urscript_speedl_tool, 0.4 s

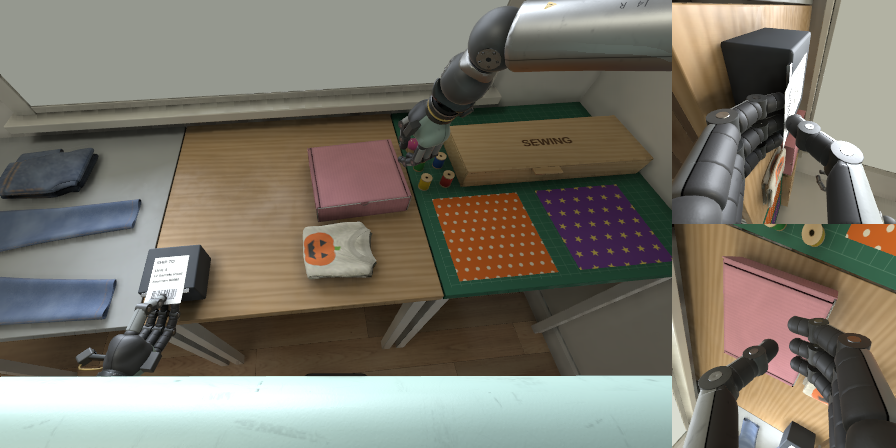R 167 498 525, -17 94 31, 45 35 -82, 10, tips 0 -15 145, 23 13 146, 0 13 146, -23 13 147. L -363 625 200, 9 28 95, 1 -96 28, 0, tips 0 11 145, 23 -7 147, 0 -6 147, -23 -7 147. Base. Head 0 57. Camera 704, 0 84 54, 100 0 0

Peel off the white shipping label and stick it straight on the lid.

speedl(in_tool([0.000, 0.000, 0.000, 0.00, 0.00, 0.00]), a=5) # right
rq_move(235) # right
set_thumb([0.000, 0.000, 0.000]) # right
set_index([0.000, 0.000, 0.000]) # right
set_middle([0.000, 0.000, 0.000]) # right
set_ring([0.000, 0.000, 0.000]) # right
speedl(in_tool([0.000, 0.000, 0.000, 0.00, 0.00, 0.00]), a=5) # left
rq_move(255) # left
set_thumb([0.000, -0.037, -0.015]) # left
set_index([0.000, 0.006, -0.008]) # left
set_middle([0.000, 0.011, -0.007]) # left
set_ring([0.000, 0.006, -0.008]) # left
set_base([0.000, 0.000, 0.000])
set_head([0.00, 0.00])
